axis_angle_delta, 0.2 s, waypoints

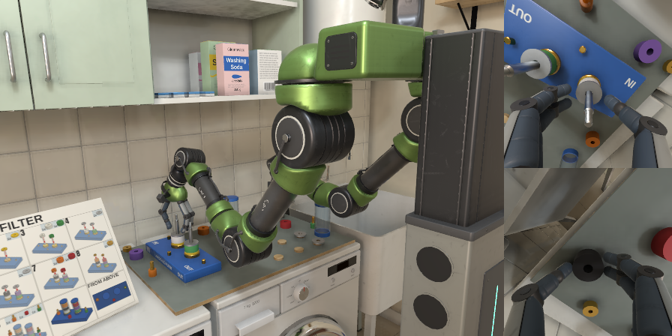R 732 -248 34, 0 0 -100, -78 63 0, 45, tips 0 -31 146, 12 30 147, -12 30 147. L 668 248 113, -2 0 -100, 90 44 -2, 47, tips 0 32 145, 12 -32 147, -12 -31 147. Base. Camera -416 737 546, 79 -58 -21, -60 -80 -3

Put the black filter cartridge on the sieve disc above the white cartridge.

right position: 0.0 0.1 -0.1; rotation: -0.61 -0.55 -0.57 0.7; gripper: 3.5; thumb: 0.0 0.6 0.0; index: 0.0 -0.6 0.0; middle: 0.0 -0.6 0.0
left position: -3.0 1.0 6.0; rotation: 0.12 0.97 -0.22 0.1; gripper: 6.3; thumb: 0.0 0.8 0.1; index: 0.0 -0.8 0.0; middle: 0.0 -0.9 0.0
base: 0.0 0.0 0.0
